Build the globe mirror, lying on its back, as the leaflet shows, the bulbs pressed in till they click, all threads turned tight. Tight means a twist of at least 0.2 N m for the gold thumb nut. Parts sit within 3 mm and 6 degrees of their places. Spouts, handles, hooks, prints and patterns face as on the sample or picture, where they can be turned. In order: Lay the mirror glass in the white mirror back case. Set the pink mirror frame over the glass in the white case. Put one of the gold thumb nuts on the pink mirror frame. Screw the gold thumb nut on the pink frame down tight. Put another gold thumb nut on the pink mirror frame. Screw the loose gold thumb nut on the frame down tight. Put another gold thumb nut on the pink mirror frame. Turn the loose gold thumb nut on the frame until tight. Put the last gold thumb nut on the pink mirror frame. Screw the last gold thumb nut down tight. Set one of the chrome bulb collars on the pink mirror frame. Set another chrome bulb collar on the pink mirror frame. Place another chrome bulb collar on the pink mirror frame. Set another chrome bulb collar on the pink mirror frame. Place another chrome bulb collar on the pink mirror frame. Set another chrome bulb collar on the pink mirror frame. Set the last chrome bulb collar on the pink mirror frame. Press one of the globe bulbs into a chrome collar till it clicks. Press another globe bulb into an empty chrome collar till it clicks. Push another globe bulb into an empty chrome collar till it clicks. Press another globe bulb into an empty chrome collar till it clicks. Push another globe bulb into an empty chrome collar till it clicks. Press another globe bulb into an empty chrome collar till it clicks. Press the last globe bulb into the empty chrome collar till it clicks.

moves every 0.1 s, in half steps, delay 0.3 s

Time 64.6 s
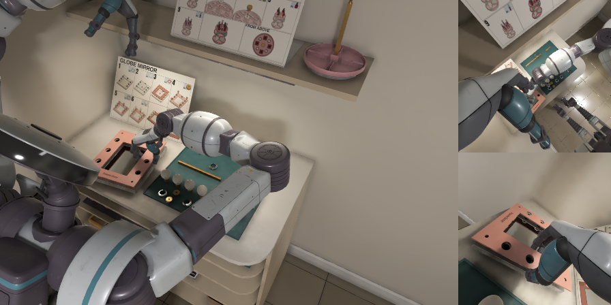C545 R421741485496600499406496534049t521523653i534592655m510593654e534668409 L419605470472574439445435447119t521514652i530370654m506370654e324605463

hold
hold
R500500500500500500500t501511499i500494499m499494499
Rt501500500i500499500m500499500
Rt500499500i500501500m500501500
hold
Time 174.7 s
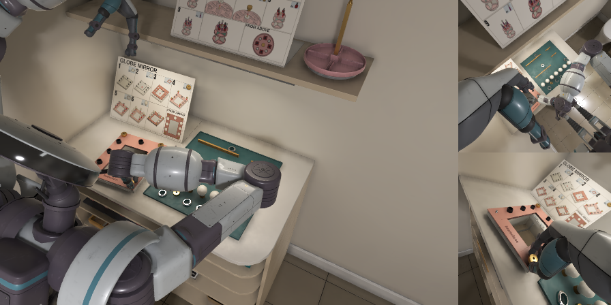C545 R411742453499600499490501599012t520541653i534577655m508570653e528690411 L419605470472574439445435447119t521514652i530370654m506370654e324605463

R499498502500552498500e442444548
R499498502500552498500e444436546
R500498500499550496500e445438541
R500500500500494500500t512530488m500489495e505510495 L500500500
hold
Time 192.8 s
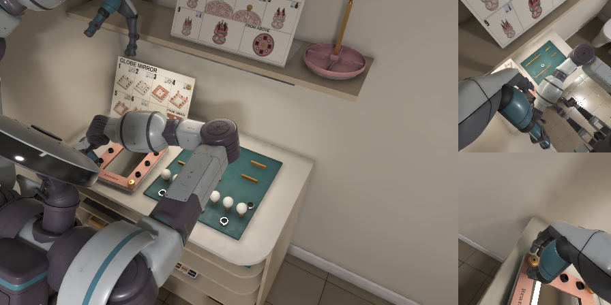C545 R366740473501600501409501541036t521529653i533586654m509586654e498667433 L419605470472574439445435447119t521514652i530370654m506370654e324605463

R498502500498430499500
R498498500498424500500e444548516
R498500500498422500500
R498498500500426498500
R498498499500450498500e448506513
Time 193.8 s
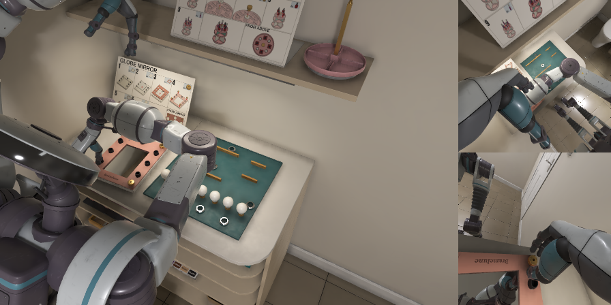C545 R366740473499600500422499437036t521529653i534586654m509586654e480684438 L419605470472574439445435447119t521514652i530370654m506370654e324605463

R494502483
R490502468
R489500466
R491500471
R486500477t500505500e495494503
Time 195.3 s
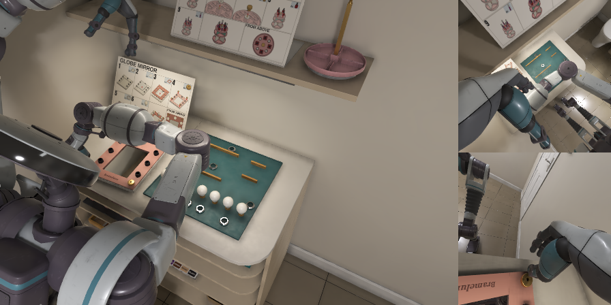C545 R356740466500600500422500437031t520534652i534586654m509586654e474684439 L419605470472574439445435447119t521514652i530370654m506370654e324605463

R519500518t503495500
R526502512
R530502505t503494501
R527500493t504495501
R523500486
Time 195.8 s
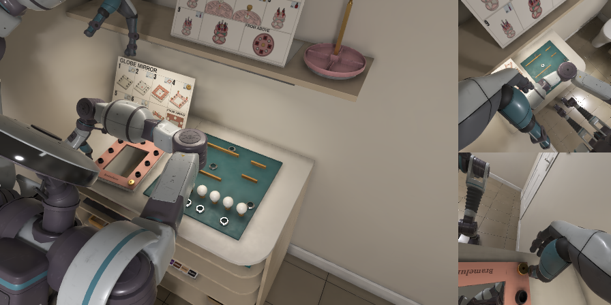C545 R357740472499600500422500437033t519533653i534586654m509586654e473684439 L419605470472574439445435447119t521514652i530370654m506370654e324605463

R517500479t504501500
R510500477e521496495
R502500475t502504500e515494496
R495500474t500505500e504494501
R488502478
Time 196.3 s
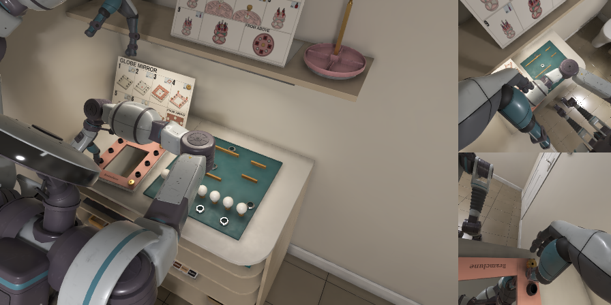C545 R364740470499600500422500437041t522525654i534586654m509586654e479684438 L419605470472574439445435447119t521514652i530370654m506370654e324605463

R481500482t499507499
R475500490t498507499
R472500497t497507499
R473500507t495505499
R475500515t493504499
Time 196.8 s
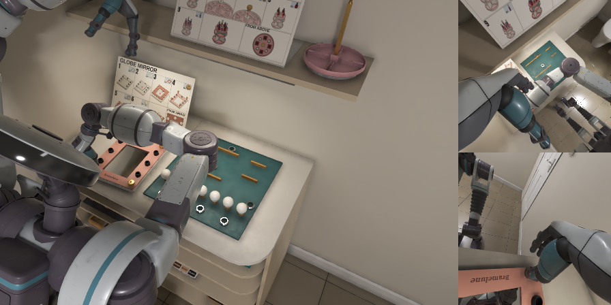C545 R362740464500600500422500437039t525526654i534586654m509586654e481683438 L419605470472574439445435447119t521514652i530370654m506370654e324605463

R481500521t492501499
R488502524t495499500
R498502525t496497500
R505500526t497495501e492494502
R512500524t499494501e502494500
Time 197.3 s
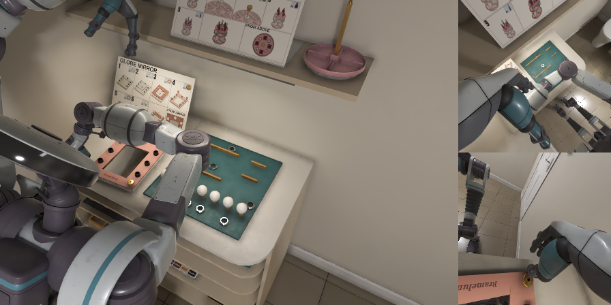C545 R356740466500600500422500437030t522535652i534586654m509586654e474684439 L419605470472574439445435447119t521514652i530370654m506370654e324605463

R519500518t501493501e510498498
R525502510t502493501e516498498
R526500504t504495501
R525500494t505496501
R524500488t506499500
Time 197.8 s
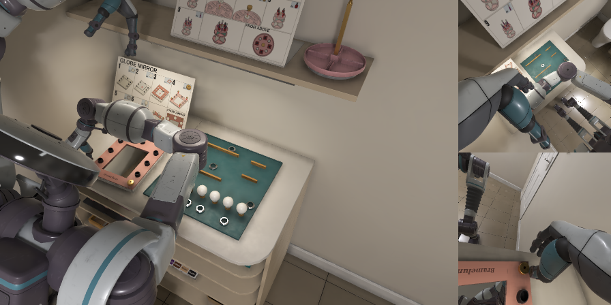C545 R358740472499600500422500437034t517532653i534586654m509586654e473684439 L419605470472574439445435447119t521514652i530370654m506370654e324605463

R522500496t504501500
R518500508t503503500
R511500510t500503500
hold
hold
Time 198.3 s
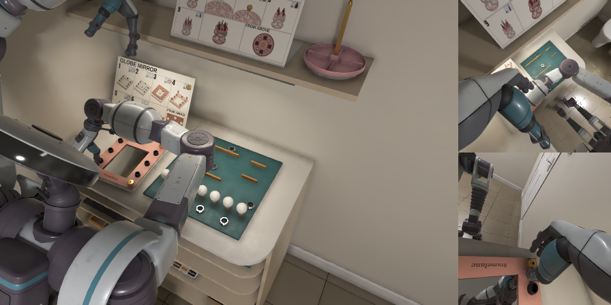C545 R364740472499600500422500437039t522526653i534586654m509586654e479684438 L419605470472574439445435447119t521514652i530370654m506370654e324605463

Rt499501500
R499500496
R494500485
R491500471
R490500468e508496498
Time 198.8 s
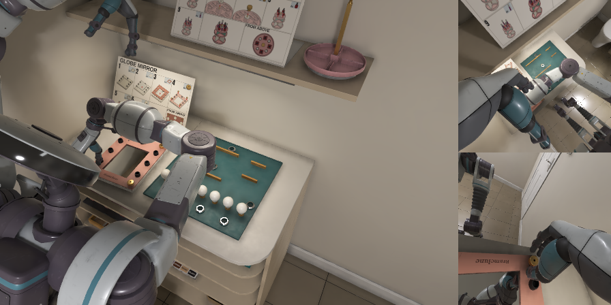C545 R365740473499600500422500437036t522529653i534586654m509586654e480684438 L419605470472574439445435447119t521514652i530370654m506370654e324605463

R491500471e506494499
R486500477t500505499e498498500
R479502481t500506499e488500503
R472500487t499507498
R470500495t497507498
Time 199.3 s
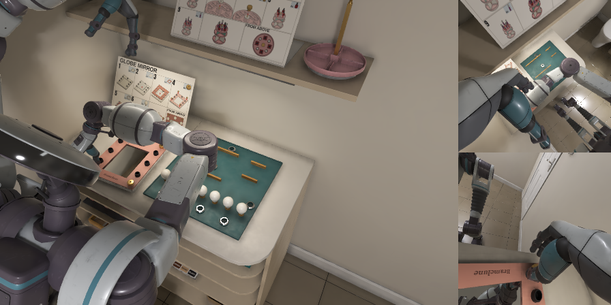C545 R364740467500600500422500437041t522525654i534586654m509586654e481684437 L419605470472574439445435447119t521514652i530370654m506370654e324605463

R471500507t495506499
R475502517t494503500
R481502521t494500500
R490502523t498498500
R498500525t499497501
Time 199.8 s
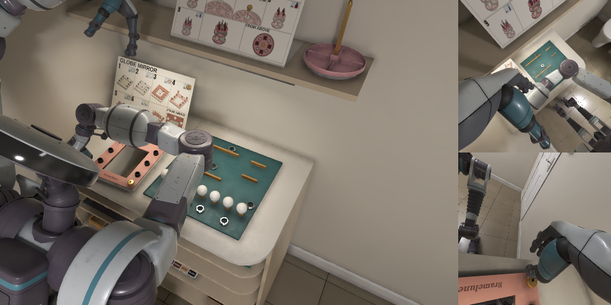C545 R358740464500600500422500437032t525533652i534586654m509586654e477684438 L419605470472574439445435447119t521514652i530370654m506370654e324605463

R506500525t500496501
R512500524t501496501e499490502
R519500518t502495501e508492500
R525500510t502494501
R527500501
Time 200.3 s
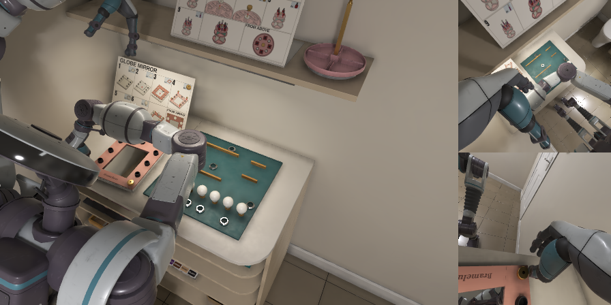C545 R355741470500600500422499437032t519533653i534586654m509586654e472685439 L419605470472574439445435447119t521514652i530370654m506370654e324605463

R525500494t503498500
R523500486t504499500
R518500481t504501500
R510498477t503503500
R501500473e512494499
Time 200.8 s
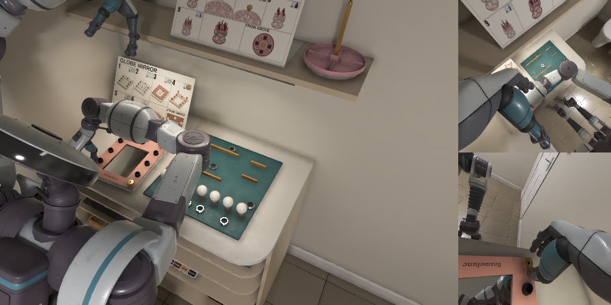C545 R361741473499600500422500437039t519527653i534586654m509586654e476684439 L419605470472574439445435447119t521514652i530370654m506370654e324605463

R494500475t501505500
R486500479
R479500483t499507499
R474500488
R472500495t497506499
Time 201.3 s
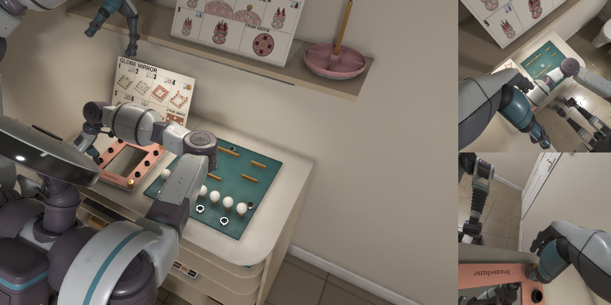C545 R364741467500600500422500437040t524525654i534586654m509586654e481684438 L419605470472574439445435447119t521514652i530370654m506370654e324606463

R473500507t495504499
R475502515t494502499
R481502521t494500499
R488502526t496498500e478496504
R496500526t499496501e485492504
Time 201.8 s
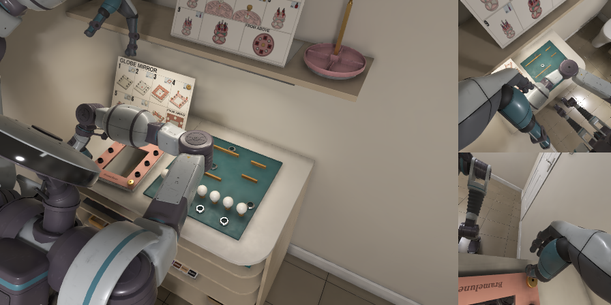C545 R358741464500600500422500437032t525533653i534586654m509586654e477684439 L419605470472574439445435447119t521514652i530370654m506370654e324605463

R505500526t500495501
R514502521t502497501
R519500518t502496501
R526500512
R528500505t503496501
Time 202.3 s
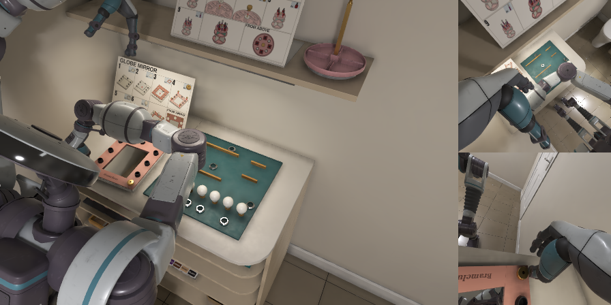C545 R355741470500600500422500437033t519533653i534586654m509586654e472684440 L419605470472574439445435447119t521514652i530370654m506370654e324606463

R528500495t504496500
R524500488
R521500495t505500500e518494497
R518500506
R513500509t500502500
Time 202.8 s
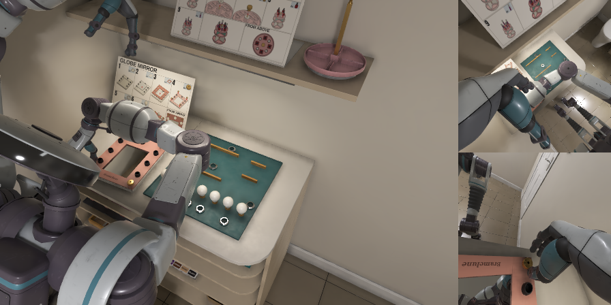C545 R361741473499600500422500437038t519528653i534586654m509586654e476685439 L419605470472574439445435447119t521514652i530370654m506370654e324605463

Rt498502500
hold
hold
R496498483
R492498467
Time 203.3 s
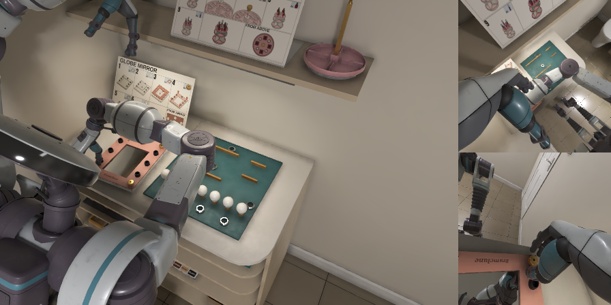C545 R365741473499600500422500437037t523529653i534586654m509586654e479684438 L419605470472574439445435447119t521514652i530370654m506370654e324605463

R491500465
R490500470
R485500475t501505499e498496500
R479500481t500507499e490496502
R472500489t499508499e481496505
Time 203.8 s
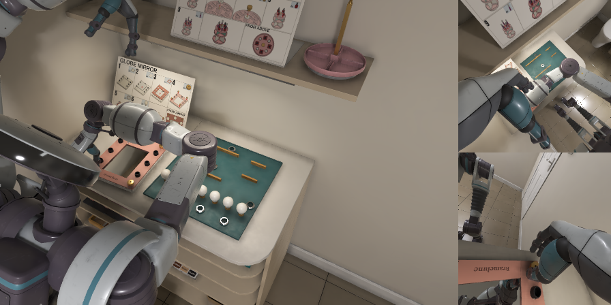C545 R364741468500600500422500437040t521525654i534586654m509586654e481684438 L419605470472574439445435447119t521514652i530370654m506370654e324605463

R470502497t497508499
R473502507t495506499
R474500513t494505499
R480500520t494503499
R488500524t496500499
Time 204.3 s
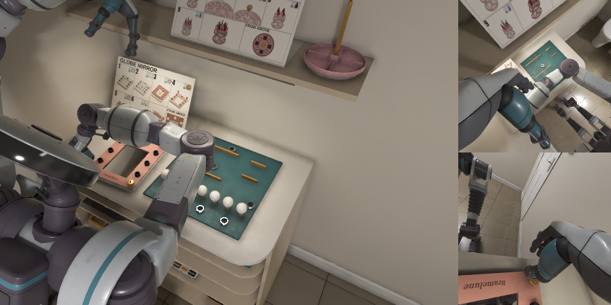C545 R359741464500600500422500437036t525529654i534586654m509586654e478684438 L419605470472574439445435447119t521514652i530370654m506370654e324605463

R498502525t500497500
R506500523t501495501
R514500523t501493502
R521500519t502491502e510494499
R528502513t503489502
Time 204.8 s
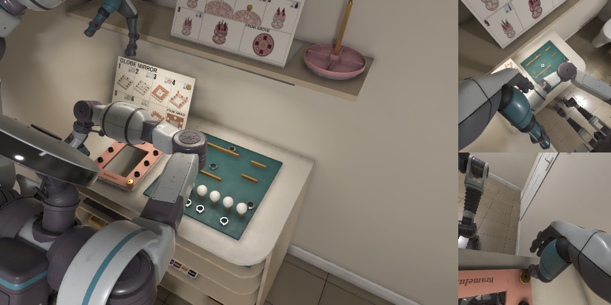C545 R355741469500600500422499437029t520536652i534586654m509586654e472684439 L419605470472574439445435447119t521514652i530370654m506370654e324605463

R531502507t505488502
R532502496t507488502
R527502485t509493502
R519500479t507499501
R510500477t502503500
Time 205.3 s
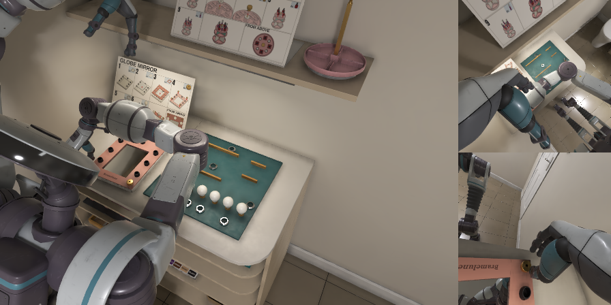C545 R359741473499600500422500437036t515530653i534586654m509586654e474684439 L419605470472574439445435447119t521514652i530370654m506370654e324605463

R502500475t498506499e515496496
R496500476e504490501
R488500478t498504499e500496500
R483502482t498503499
R477500490t498503499
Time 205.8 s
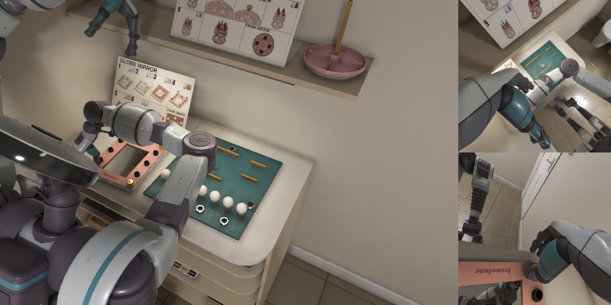C545 R364741468499600500422500437040t524526654i534586654m509586654e480684437 L419605470472574439445435447119t521514652i530370654m506370654e324605463

R475500498
R475500506t498501500
R476500512
R483500521t495500500
R490502525t495498500
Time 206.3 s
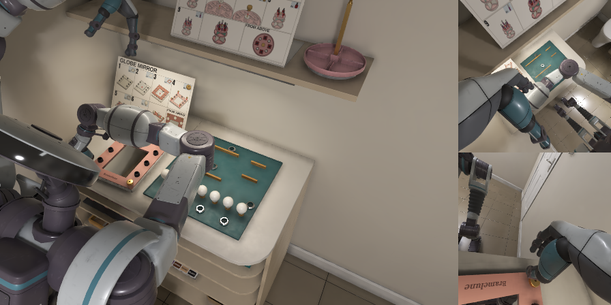C545 R359741464500600500422500437035t524530653i534586654m509586654e478684438 L419605470472574439445435447119t521514652i530370654m506370654e324605463

R497502528e485494504
R505502528t497495501
R515500525t498493501
R521500519t500492502
R528502513t502491502
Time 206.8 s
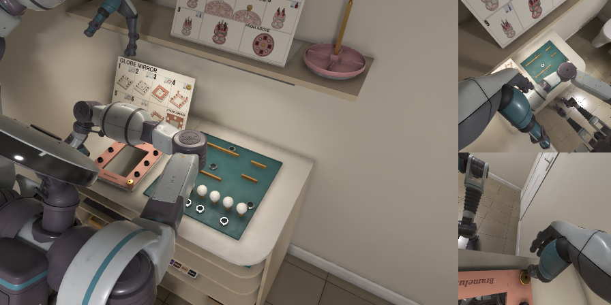C545 R355741469500600500422499437031t520535652i534586654m509586654e472684439 L419605470472574439445435447119t521514652i530370654m506370654e324605463

R530502505t504492502
R530502494t506494501
R526500489t507498501
R524500496t507501500e522494496
R518498506t503503499
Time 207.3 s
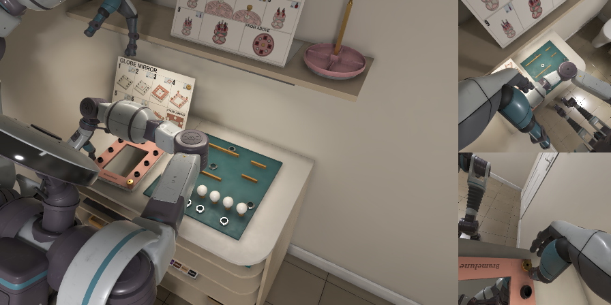C545 R360741473499600500422500437038t516527654i534586654m509586654e474684439 L419605470472574439445435447119t521514652i530370654m506370654e324605463

R510500508t500504499
Rt498504499
R500500502
hold
R500500498
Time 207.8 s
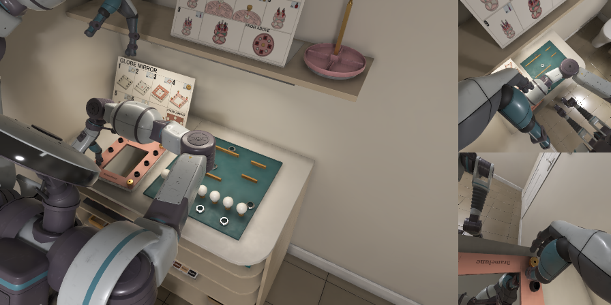C545 R365741473499600500422500437038t523527653i534586654m509586654e479684438 L419605470472574439445435447119t521514652i530370654m506370654e324605463

R495500487
R492500475
R491500471
R491500471
R485500475t500504500
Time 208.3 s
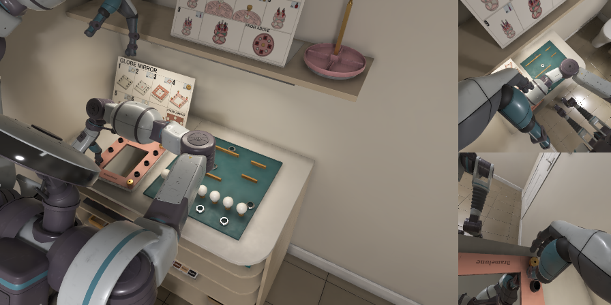C545 R365741472500600500422500437036t521529653i534586654m509586654e479684438 L419605470472574439445435447119t521514652i530370654m506370654e324605463

R479500481t499505500e490496502
R472502489e483496504
R468502496t497506499e475496506
R469502506
R471500516t493504499
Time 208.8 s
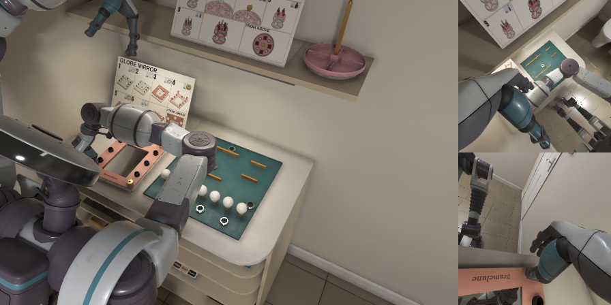C545 R362741466500600500422500437039t524527654i534586654m509586654e480684438 L419605470472574439445435447119t521514652i530370654m506370654e324605463

R479500524t493501499
R488502526t498498500
R498500525t501497500
R506500525t502497501
R514500523
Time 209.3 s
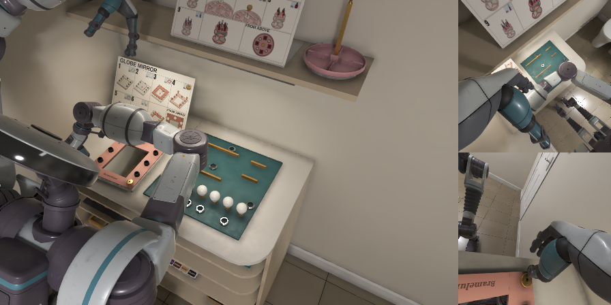C545 R355741467500600500422500437032t521533653i534586654m509586654e472684439 L419605470472574439445435447119t521514652i530370654m506370654e324605463

R520500520t502496501
R526500512t502497500e518494497
R530500505t502500500i500499500m500498500e520492499
R535500499t502504500m500499500
R534500497t502509499i499498500m500497499
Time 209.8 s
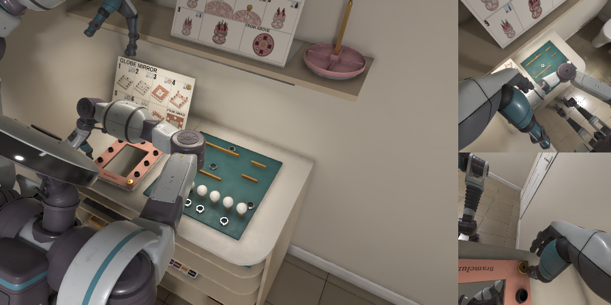C545 R356741473499600500422499437034t520531653i534586654m509586654e471685439 L419605470472574439445435447119t521514652i530370654m506370654e324605463

R522500498t502512498i499496500m500496499
R508500500t500499500i500499500m501500500
Rt500494501i500501500m500502501
Rt500493501m500502501
Rt500497500
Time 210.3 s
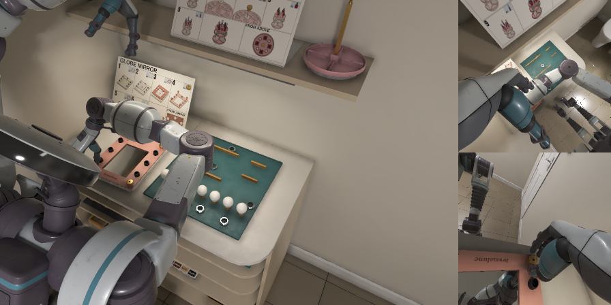C545 R365741474499600500422500437026t522537652i533583654m509583654e478685438 L419605470472574439445435447119t521514652i530370654m506370654e324605463

hold
Rt500505500i500497500m500496500
R500500502500504500500t500508500i500494500m500493500
R500502502500506500500t500511500i500491500m500490500
R502502501500506498500t500510500i500489500m500495500
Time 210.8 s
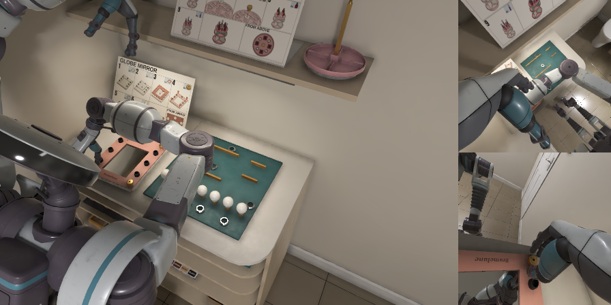C545 R365741474500600500422500437033t521531653i533584654m509584655e478685438 L419605470472574439445435447119t521514652i530370654m506370654e324605463

R502500500500512498500t500498500i500498500m500494500
R500500498500526500500t501505498i499497498m500497498e526488495
R502502500500538500500t503517494i498492497m499492496
R504500499500544500500t504530489i498487495m499489494
R502500500500548502500t505531488i498486495m499487494
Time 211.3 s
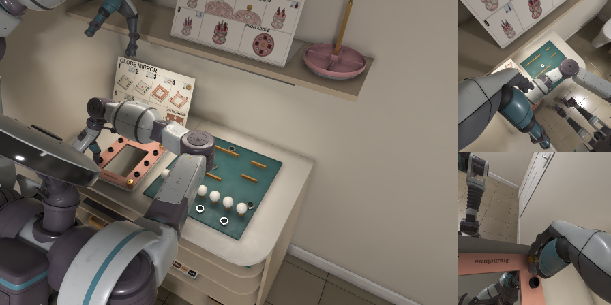C545 R365741474501600500418500442017t521538654i534577656m509575655e479684438 L419605470472574439445435447119t521514652i530370654m506370654e324605463

R501500498500552502500t505529489i498485495e546470488
R501498496500552502500
R501498496500550500500
R501500496500550500500
R501500496502552501500e519438493
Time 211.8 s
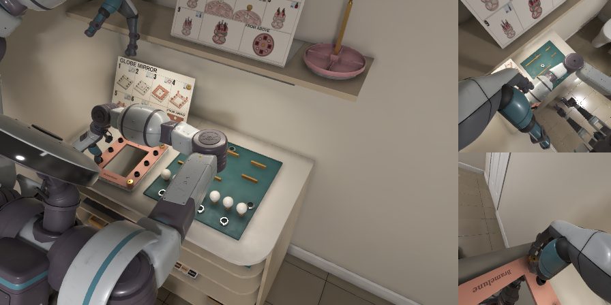C545 R365742475501600499402500480013t521541652i534576654m508573654e490679435 L419605470472574439445435447119t521514652i530370654m506370654e324605463

R501498496502552501500
R499500496500552500500
R499500496500552500500
R499500496500550500500e496462499
R499500496500550500500
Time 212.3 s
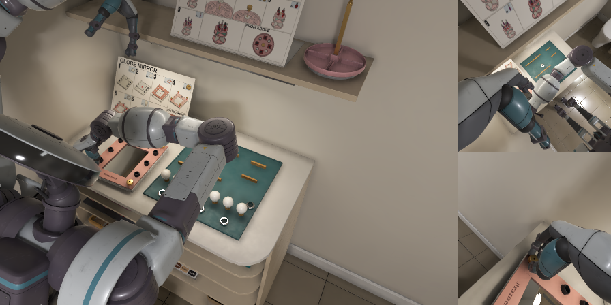C545 R365741474500600500404500527013t521541652i534576654m508574654e496665433 L419605470472574439445435447119t521514652i530370654m506370654e324605463

R499500496502552500500
R500500498502544500500
R500498498502532500500
R500500500500522500500
R500500500500518500500e488494503
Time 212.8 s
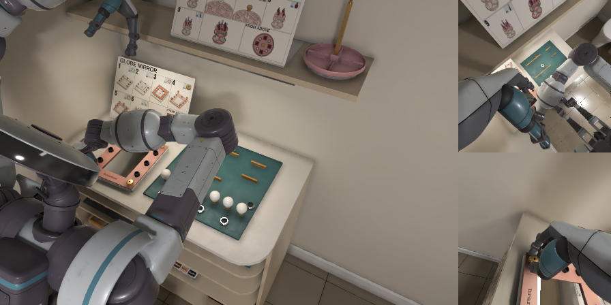C545 R365741474500600499426500568013t519542652i534575654m508575654e495658433 L419605470472574439445435447119t521514652i530370654m506370654e324605463

R502498500500518498500
R500500500500496500500t509528490m499485493
hold
hold
hold
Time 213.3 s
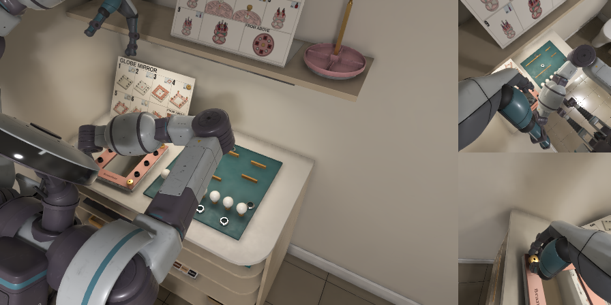C545 R365741474500600500443500582013t518542652i535575654m508575654e492659434 L419605470472574439445435447119t521514652i530370654m506370654e324604463

Rt509528489i496485494
R500500500500506500500
R500500500500518498500
R500500500500528498500
R500500500501532498500
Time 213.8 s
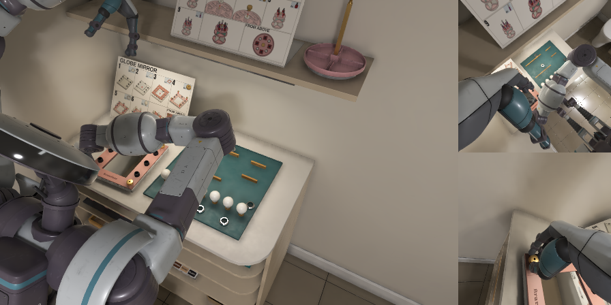C545 R365741474499600500438500579013t519541652i534575654m508575654e493659434 L419605470472574439445435447119t521514652i530370654m506370654e324605463

R500500500502528500500e483522506
R502500501500518500500t511528489
hold
hold
hold
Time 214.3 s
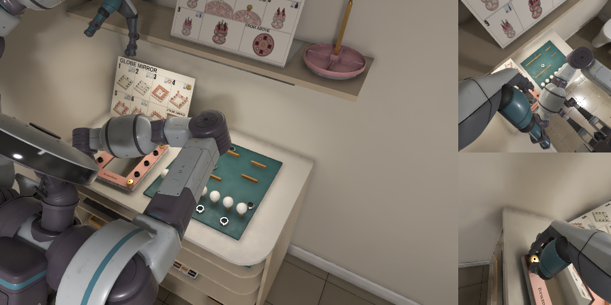C545 R365742474500600500456500590014t517541652i534575654m508575654e490662435 L419605470472574439445435447119t521514652i530370654m506370654e324605463

R500500500500516498500t513528489e493528504
R500498500500526500500e487552505
R498498499500520500500i497483494m500489495
hold
Rm501493497
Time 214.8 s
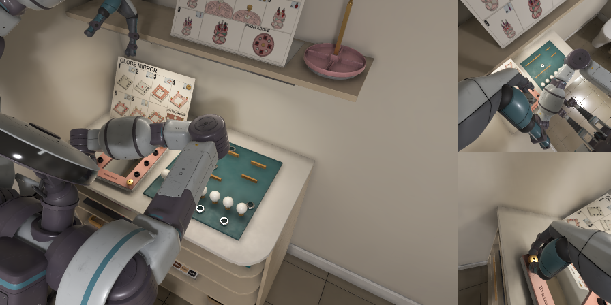C545 R366742474500600500465500594012t519542652i534577654m507571653e489666436 L419605470472574439445435447119t521514652i530370654m506370654e324605463

hold
R496498499500502500500e496508501
R496498499500512500500e492530502
R494498500500522500500e482554503
R494498500500526500500t512528489i497481493e476564502
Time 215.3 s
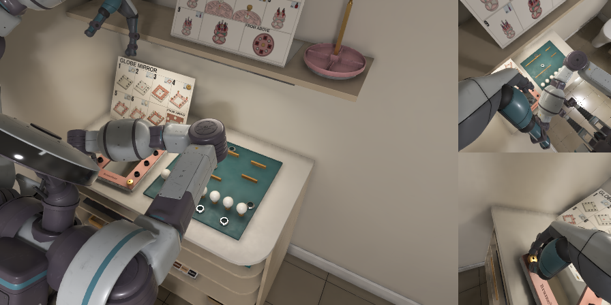C545 R366742474500600500471500596011t519542652i534577655m509570653e488670436 L419605470472574439445435447119t521514652i530370654m506370654e324605463

R494498500500528500500e474558503
R496498499500528500500
R498498499502528500500t515528490
hold
R498498499500508498500i495480492
